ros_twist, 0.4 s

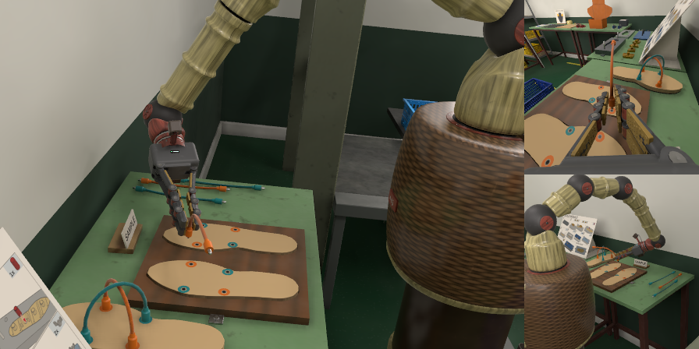R 620 134 100, -31 86 -42, 94 34 0, 12. Camera 537 1000 589, -5 -91 -41, -100 1 9

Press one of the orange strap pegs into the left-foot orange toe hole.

twist: {linear: {x: -0.011, y: 0.030, z: -0.060}, angular: {x: 0.38, y: 0.11, z: -0.08}}
gripper: {position: 0.000}
